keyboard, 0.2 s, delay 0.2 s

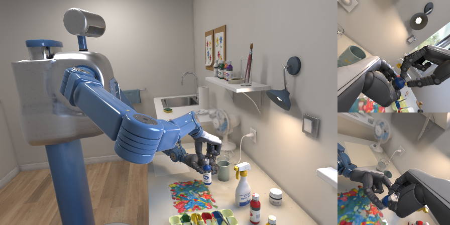R 158 549 1046, 0 100 0, 80 0 60, 15, tips 21 47 176, 34 83 178, 8 83 177, -14 61 80, -31 60 72. L 158 607 1052, 7 3 -100, -100 0 -7, 34, tips 21 -41 176, 33 -96 178, 9 -97 178, -14 -61 79, -31 -59 72. Camera 754, -2 26 97, 100 7 0

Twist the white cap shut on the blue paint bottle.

R> a1 w1 e12 x15 L> x15
